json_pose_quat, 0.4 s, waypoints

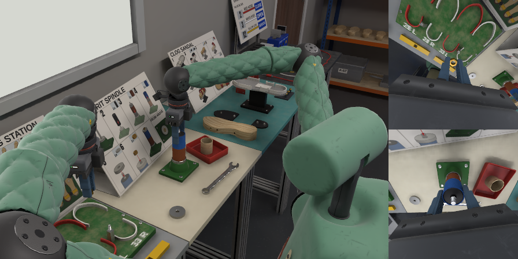R 565 -389 992, 0 0 -100, 0 -100 0, 44. L 630 47 1076, 0 0 -100, 24 -97 0, 16. Camera 144 668 1681, 28 -82 -50, -94 -33 1
{"right": {"position": [0.565, -0.389, 0.992], "rotation": [0.001, 1.000, 0.001, -0.002], "gripper": 0.044}, "left": {"position": [0.630, 0.047, 1.076], "rotation": [0.001, -0.992, -0.123, -0.001], "gripper": 0.016}}

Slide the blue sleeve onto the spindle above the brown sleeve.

{"right": {"position": [0.565, -0.389, 0.990], "rotation": [0.001, 1.000, 0.000, -0.001], "gripper": 0.066}, "left": {"gripper": 0.009}}
